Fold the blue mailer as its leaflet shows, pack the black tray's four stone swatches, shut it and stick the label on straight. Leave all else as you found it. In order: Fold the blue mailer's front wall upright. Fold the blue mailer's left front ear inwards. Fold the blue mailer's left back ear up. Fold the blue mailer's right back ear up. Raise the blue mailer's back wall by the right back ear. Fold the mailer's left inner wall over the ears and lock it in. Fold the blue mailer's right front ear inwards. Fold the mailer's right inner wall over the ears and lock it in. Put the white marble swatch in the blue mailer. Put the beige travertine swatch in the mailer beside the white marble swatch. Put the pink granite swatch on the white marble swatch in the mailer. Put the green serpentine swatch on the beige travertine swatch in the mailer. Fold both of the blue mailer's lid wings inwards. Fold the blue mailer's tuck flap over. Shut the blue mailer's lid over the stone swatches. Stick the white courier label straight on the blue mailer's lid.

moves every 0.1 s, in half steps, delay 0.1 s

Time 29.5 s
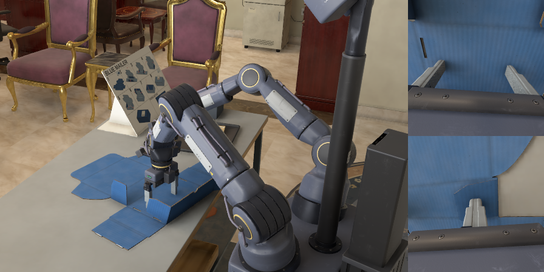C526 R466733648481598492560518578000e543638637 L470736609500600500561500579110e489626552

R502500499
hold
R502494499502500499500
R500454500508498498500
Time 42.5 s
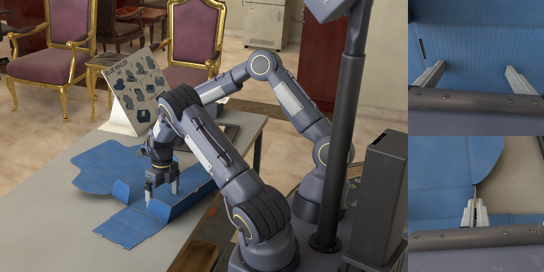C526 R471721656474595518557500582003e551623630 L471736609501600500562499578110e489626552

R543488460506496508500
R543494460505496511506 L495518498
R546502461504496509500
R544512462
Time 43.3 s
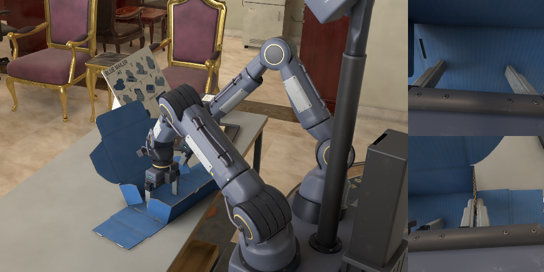C526 R486721645463589526557500582003e557609616 L471736609500600500562500578110e489627552

R516524482497496495500
hold
hold
hold
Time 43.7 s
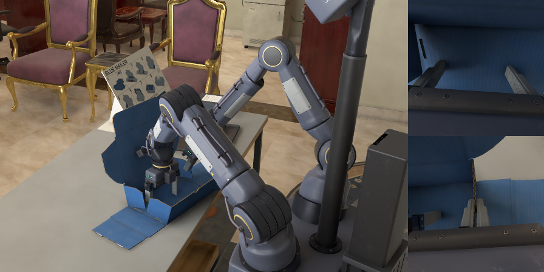C526 R490724642463589526557500582003e556609613 L471736609500600500562500578110e489627552

R506512493499500498490
R509516491 L496510495500496500492
L497472488500494500500
R506512495497500497500 L502426479500492500482
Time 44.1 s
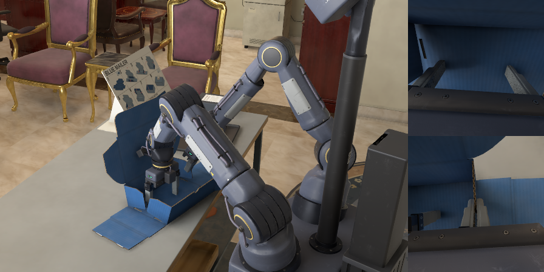C526 R490725642463589526557500582003e555609612 L471736609500600500562500578110e489627552

R507514492 L505392473501494502500
R512518492498502496500 L501390464501496502483
R511520491 L481418440496498502500
L461450415495498503493
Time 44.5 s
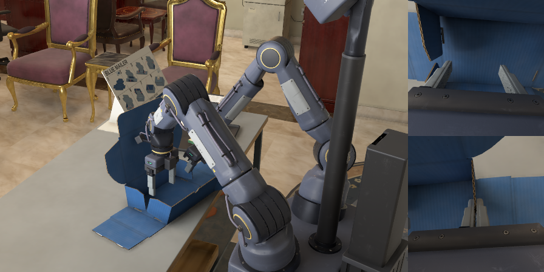C526 R491726642462588527558500581002e554609609 L471719603499600500559500581083e493616543

L445482400492498506500
L442498397492498506494
L442508397492500506500
L441510395492500506496
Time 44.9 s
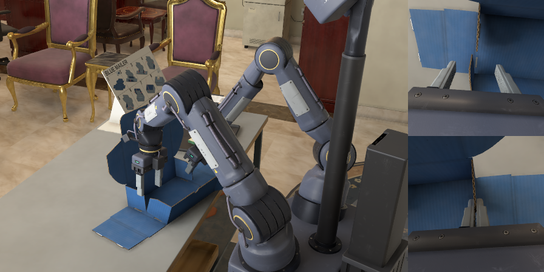C526 R491726641462588527559500581002e553609608 L461713585496600495558506581070e494610530

L445516395492500506500
L449522398492500506500
L453532398492500506500
L457538397492500506500
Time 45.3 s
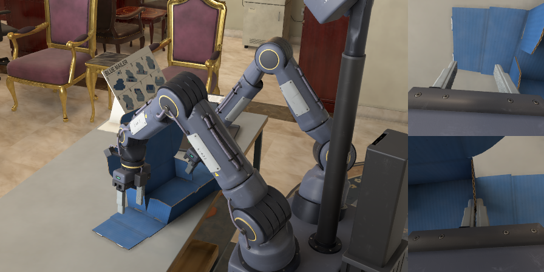C526 R491726641462588527559500581002e553609608 L450716564492599490558512581066e492608522

L461544397492500506500
L463546405492500506500
L473554427
L484558455496500502500
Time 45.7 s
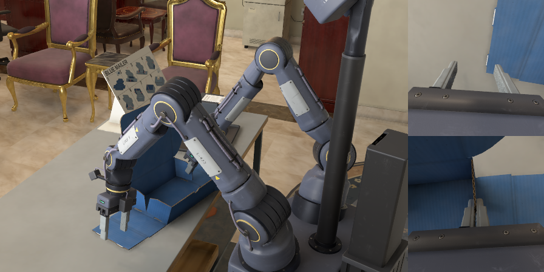C526 R491726641462589527559500581002e553609608 L441725543489598485557519580066e488610517

R507512497 L494546478
L500528496
R506512495 L508510507
R506514493 L514502516
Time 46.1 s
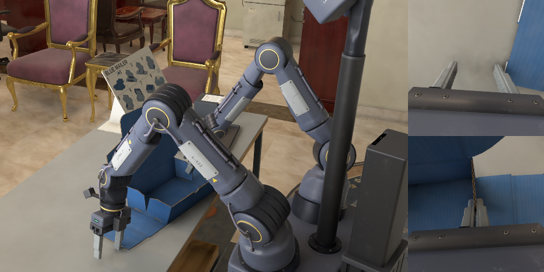C526 R491726641463589527559500581002e553609609 L439734537488598483557521579066e484614518

R504514489 L516500521
R501512488 L516500521
R501512488 L512494517
L512488517
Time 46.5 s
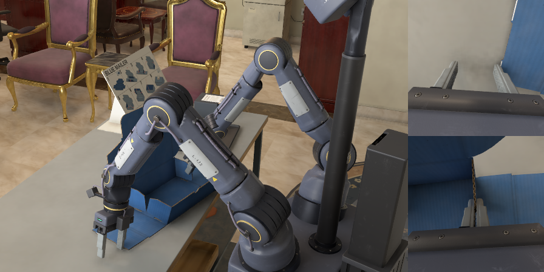C526 R491726641463589528560499580002e553609607 L441735539488598482557522580064e484614520

L508480516
L508476516
L508470518
R504512489 L512466521
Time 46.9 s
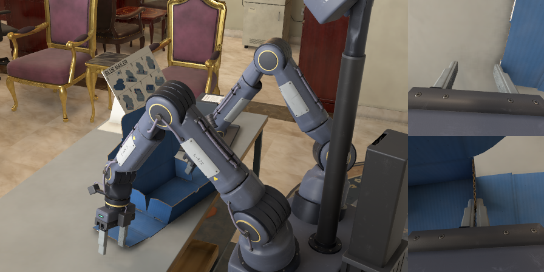C526 R491726641464589529560499580002e552609607 L441732539488597481557522579065e486613520

R505512491 L514462526506500499500
L516464530510500498500
L516472530515500493500
L515482528519502489500
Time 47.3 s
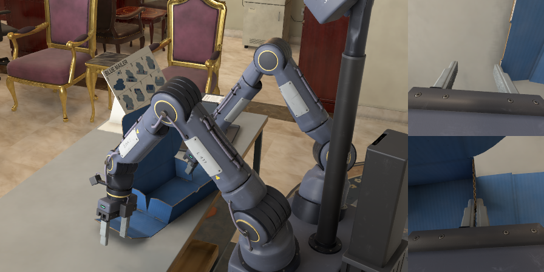C526 R491726641463589529560499580002e552609607 L443725542488598483557521580064e489609517

R505512491 L514492526520500486500
L515496528522500486500
L523500536526500484500
L529504544529500482500
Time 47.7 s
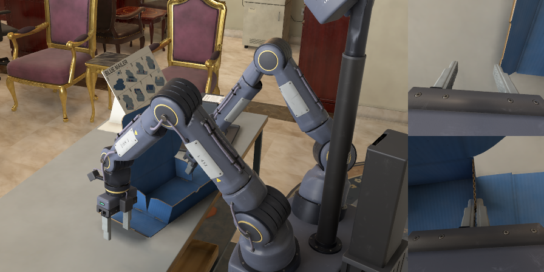C526 R491726641463588528560499580002e552609607 L445722545497600494558507581064e489609511

L532510547524500485500
L528504538515500489500
L524488529508500494500
L517470518
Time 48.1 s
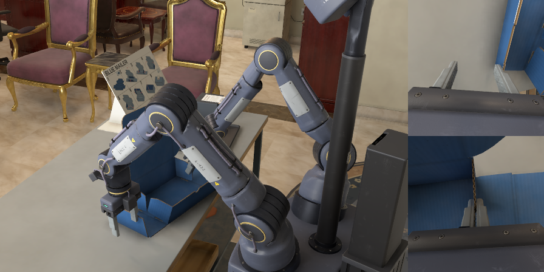C526 R491726641463589528560499580002e553609608 L450723553507599510558488581066e487610508

L515460519
L518458525
L524460533
L528462538
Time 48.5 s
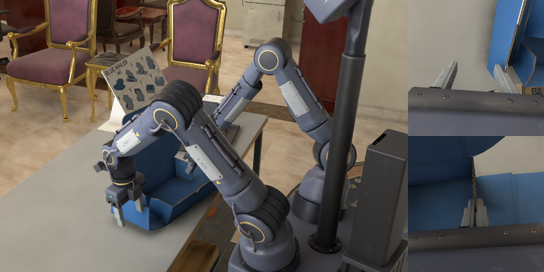C526 R491726641463589528560499580002e553609608 L454716557508599511558486581066e490608507

L533466544
L536474550
L539484551
L539492552
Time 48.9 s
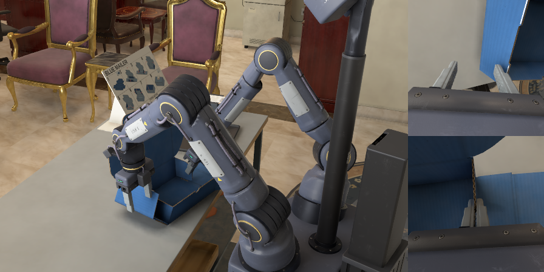C526 R491726641463589528560499580002e553609607 L460709566508599511558486581066e494605509

L539502552
L538508549e493506528
L533514544
L527516536
